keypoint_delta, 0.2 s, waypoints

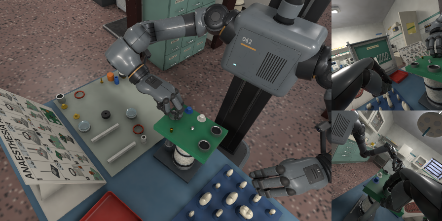R 55 502 407, 33 92 -19, 75 -38 -54, 25, tips 17 26 123, 25 64 125, 6 71 125, -13 42 57. L 260 488 201, -55 82 15, 77 44 46, 0, tips 16 -38 123, 24 -49 124, 6 -50 124, -13 -51 121. Base. Camera 723, 6 77 63, 100 -7 0

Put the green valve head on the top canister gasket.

R499500501511495493491506508t500503500i500499500m500498500r500500500 L500499501499501500499501500t500497499i500498500m500500499r499499500 B500500500
